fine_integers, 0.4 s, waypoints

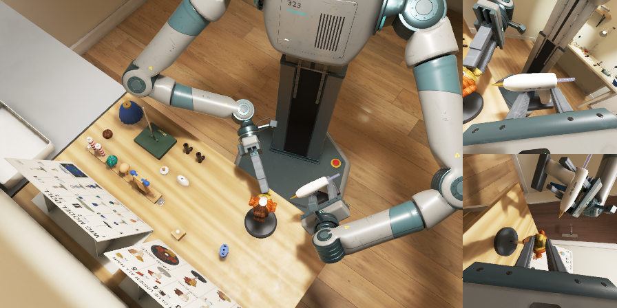R 436 -26 157, 78 54 -33, 38 2 92, 30. L 390 136 196, -84 -21 -50, -49 67 56, 48. Base. Camera 978 92 1423, -44 -18 -88, -32 95 -3
43650,-2563,15658,12466,18864,14904,2981,38986,13621,19647,9502,-18793,-2752,4837,0,0,0

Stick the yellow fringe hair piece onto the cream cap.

43582,-2555,15538,12498,18813,14918,1181,38980,13591,19729,9539,-18856,-2768,4768,-19,-65,3
